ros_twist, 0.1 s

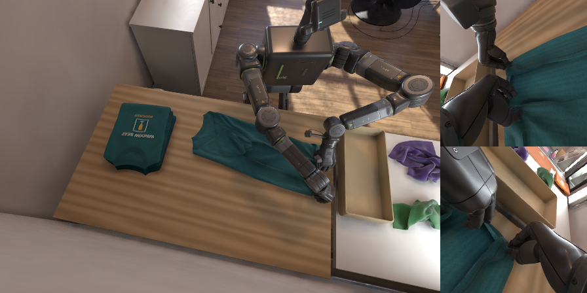R 620 91 20, -2 -14 -99, 19 97 -14, 0, tips 14 40 124, 22 51 126, 3 49 127, -13 47 121, -27 49 109. L 483 109 33, -9 0 -100, -100 0 9, 33, tips 15 -23 124, 21 -70 125, 4 -71 125, -13 -70 121, -28 -73 109. Base. Camera 842 -348 1070, -40 0 -92, 2 100 -1

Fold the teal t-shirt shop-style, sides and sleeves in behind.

right_twist: {linear: {x: 0.000, y: 0.000, z: 0.000}, angular: {x: 0.00, y: 0.00, z: 0.00}}
right_gripper: {position: 0.000}
right_thumb: {thumb_x: 0.000, thumb_y: 0.000, thumb_z: 0.000}
right_index: {index_x: 0.000, index_y: 0.000, index_z: 0.000}
right_middle: {middle_x: 0.000, middle_y: 0.000, middle_z: 0.000}
right_ring: {ring_x: 0.000, ring_y: 0.000, ring_z: 0.000}
right_little: {little_x: 0.000, little_y: 0.000, little_z: 0.000}
left_twist: {linear: {x: -0.009, y: 0.007, z: 0.063}, angular: {x: 0.00, y: -0.13, z: 0.23}}
left_gripper: {position: 0.033}
left_thumb: {thumb_x: 0.000, thumb_y: 0.000, thumb_z: 0.000}
left_index: {index_x: 0.000, index_y: 0.000, index_z: 0.000}
left_middle: {middle_x: 0.000, middle_y: 0.000, middle_z: 0.000}
left_ring: {ring_x: 0.000, ring_y: 0.000, ring_z: 0.000}
left_little: {little_x: 0.000, little_y: 0.000, little_z: 0.000}
cmd_vel: {linear: {x: 0.000, y: 0.000}, angular: {z: 0.00}}
